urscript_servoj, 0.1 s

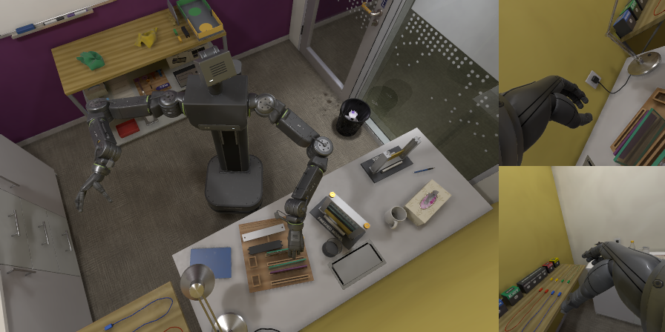R joints 90 85 -72 119 38 -60 118, 562 -403 1296, 80 28 -53, 47 -84 26, 81, tips 13 -10 103, 18 89 104, 3 90 105, -11 90 102, -24 88 86. L joints 61 57 -63 89 38 -45 38, 663 337 1048, 33 9 -94, -94 6 -33, 17, tips 12 -25 105, 20 -56 105, 5 -54 105, -8 -34 55, -18 -32 50. Torso joints 801. Base. Camera 867 191 2291, -43 -3 -90, -4 100 -2
servoj([1.5751, 1.4847, -1.2546, 2.0788, 0.6560, -1.0518, 2.0576]) # right
rq_move(0) # right
set_thumb([0.013, -0.010, 0.103]) # right
set_index([0.018, 0.089, 0.104]) # right
set_middle([0.003, 0.090, 0.105]) # right
set_ring([-0.011, 0.090, 0.102]) # right
set_little([-0.024, 0.088, 0.086]) # right
servoj([1.0679, 0.9988, -1.1011, 1.5589, 0.6701, -0.7928, 0.6680]) # left
rq_move(201) # left
set_thumb([0.012, -0.025, 0.105]) # left
set_index([0.020, -0.056, 0.105]) # left
set_middle([0.005, -0.054, 0.105]) # left
set_ring([-0.008, -0.034, 0.055]) # left
set_little([-0.018, -0.032, 0.050]) # left
set_torso([0.801])
set_base([0.000, 0.000, 0.0000])

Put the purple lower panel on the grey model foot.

servoj([1.5748, 1.4845, -1.2548, 2.0779, 0.6560, -1.0509, 2.0574]) # right
servoj([1.1107, 0.9200, -1.0985, 1.4643, 0.7163, -0.9242, 0.7002]) # left
rq_move(215) # left
set_thumb([0.012, -0.026, 0.105]) # left
set_index([0.020, -0.055, 0.105]) # left
set_middle([0.005, -0.053, 0.105]) # left
set_ring([-0.008, -0.034, 0.056]) # left
set_little([-0.018, -0.033, 0.050]) # left
set_base([0.000, 0.000, 0.0003])
